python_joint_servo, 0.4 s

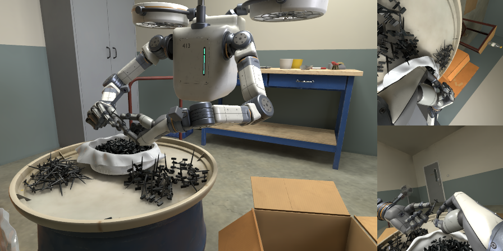R joints 26 48 -54 99 -136 -12 -126, 495 -49 790, 30 87 -40, 84 -3 55, 3, tips 15 34 124, 17 59 126, 7 45 63, -10 43 56, -22 41 51. L joints 30 24 -28 80 99 -59 91, 503 -10 812, 4 -94 33, -33 30 90, 0, tips 15 -39 124, 17 -55 126, 6 -44 68, -10 -42 60, -21 -40 55. Torso joints 427. Camera 999 458 972, -85 -45 -26, -47 88 1
right.servo_j([0.462, 0.844, -0.944, 1.720, -2.382, -0.201, -2.206])
right.gripper.move(0.003)
right.move_thumb(0.015, 0.034, 0.124)
right.move_index(0.017, 0.059, 0.126)
right.move_middle(0.007, 0.045, 0.063)
right.move_ring(-0.010, 0.043, 0.056)
right.move_little(-0.022, 0.041, 0.051)
left.servo_j([0.517, 0.415, -0.486, 1.405, 1.730, -1.035, 1.596])
left.gripper.move(0.000)
left.move_thumb(0.015, -0.039, 0.124)
left.move_index(0.017, -0.055, 0.126)
left.move_middle(0.006, -0.044, 0.068)
left.move_ring(-0.010, -0.042, 0.060)
left.move_little(-0.021, -0.040, 0.055)
torso.move(0.427)

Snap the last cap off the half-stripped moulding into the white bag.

right.servo_j([0.261, 0.884, -0.644, 1.970, -2.432, 0.225, -2.298])
right.gripper.move(0.000)
right.move_thumb(0.018, 0.043, 0.121)
right.move_index(0.018, 0.049, 0.123)
left.move_thumb(0.015, -0.043, 0.123)
left.move_index(0.017, -0.051, 0.124)
left.move_middle(0.006, -0.043, 0.067)
left.move_ring(-0.010, -0.042, 0.059)
left.move_little(-0.021, -0.040, 0.054)
